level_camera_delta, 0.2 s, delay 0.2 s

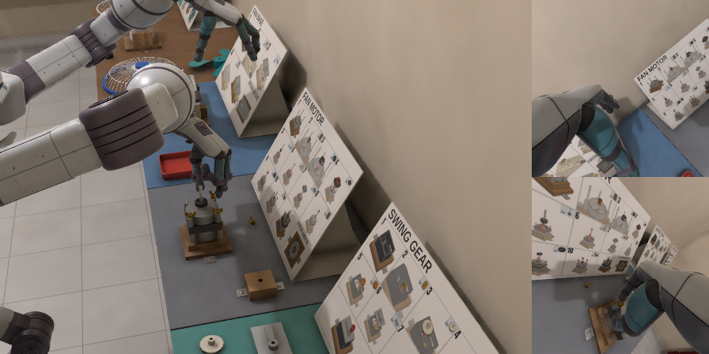R -151 883 1345, -8 98 -19, 80 -5 -59, 19, tips 21 30 153, 23 84 155, 9 54 93. L -118 684 1670, 0 100 0, -100 0 -5, 119, tips 22 14 152, 30 -130 154, 6 -130 154. Camera 1004, -1 54 84, 100 2 0

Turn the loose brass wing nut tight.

R476501490500500500502t500501500i498504501m500500500 L500500499
